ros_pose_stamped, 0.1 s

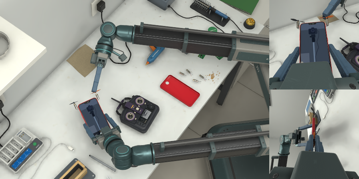R 846 -147 127, 33 89 -31, 8 -35 -93, 4. L 852 -25 89, 31 -82 -47, -93 -36 0, 78. Camera 862 709 1636, -10 -48 -87, -99 14 3
right_pose: {position: {x: 0.8459, y: -0.1469, z: 0.1269}, orientation: {x: -0.807, y: 0.065, z: -0.160, w: 0.565}}
right_gripper: {position: 0.0036}
left_pose: {position: {x: 0.8515, y: -0.0251, z: 0.0889}, orientation: {x: 0.707, y: -0.486, z: 0.423, w: 0.292}}
left_gripper: {position: 0.0780}

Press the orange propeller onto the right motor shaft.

right_pose: {position: {x: 0.8451, y: -0.1451, z: 0.1263}, orientation: {x: -0.807, y: 0.071, z: -0.158, w: 0.565}}
right_gripper: {position: 0.0000}
left_pose: {position: {x: 0.8514, y: -0.0250, z: 0.0896}, orientation: {x: 0.706, y: -0.486, z: 0.423, w: 0.293}}
left_gripper: {position: 0.0682}
